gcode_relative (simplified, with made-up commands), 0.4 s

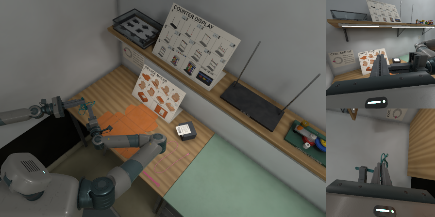R 631 -58 1142, 93 37 0, 0 0 -100, 4. L 630 -30 1206, 37 -93 0, -93 -37 9, 2. Base. Camera -154 -392 2308, 57 -10 -82, -1 -99 11

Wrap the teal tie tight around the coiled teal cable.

T1 G91 G1 X0.0 Y0.0 Z0.0 A0.0 B0.0 C0.0 S0.0
T2 G91 G1 X3.8 Y1.6 Z2.7 A-0.5 B1.5 C-0.1 S5.3
